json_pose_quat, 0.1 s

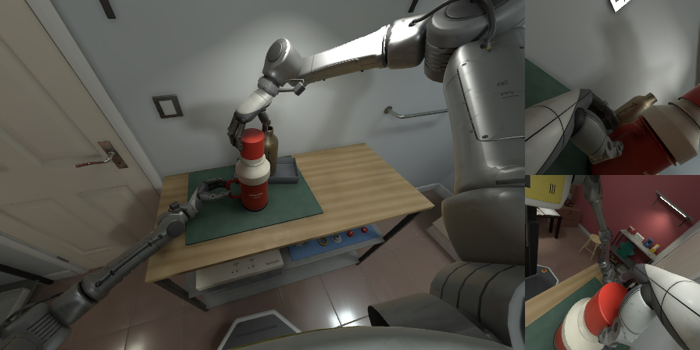R 598 -75 1173, -1 -1 -100, -31 95 0, 74, tips 12 8 134, 25 97 135, 7 99 135, -11 92 131. L 603 37 962, 1 -100 0, -100 -1 0, 30, tips 15 -28 134, 25 -73 135, 7 -74 135, -12 -74 131. Base. Head -11 46. Camera 136 -15 1498, 68 -14 -72, -19 -98 0
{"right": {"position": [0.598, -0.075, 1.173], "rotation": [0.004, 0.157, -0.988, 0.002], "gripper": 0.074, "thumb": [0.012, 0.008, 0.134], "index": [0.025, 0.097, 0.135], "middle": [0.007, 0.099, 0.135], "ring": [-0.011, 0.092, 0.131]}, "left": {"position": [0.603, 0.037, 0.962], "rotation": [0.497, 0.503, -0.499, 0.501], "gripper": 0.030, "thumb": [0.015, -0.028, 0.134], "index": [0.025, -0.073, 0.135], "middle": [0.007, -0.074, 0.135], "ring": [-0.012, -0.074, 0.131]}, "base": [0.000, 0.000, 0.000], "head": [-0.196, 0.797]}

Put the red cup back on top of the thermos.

{"right": {"position": [0.598, -0.076, 1.169], "rotation": [0.004, 0.156, -0.988, 0.002], "gripper": 0.059, "thumb": [0.014, 0.053, 0.124], "index": [0.023, 0.070, 0.133], "middle": [0.006, 0.083, 0.133], "ring": [-0.011, 0.088, 0.131]}, "left": {"position": [0.603, 0.036, 0.963], "ring": [-0.011, -0.073, 0.131]}, "head": [-0.195, 0.796]}
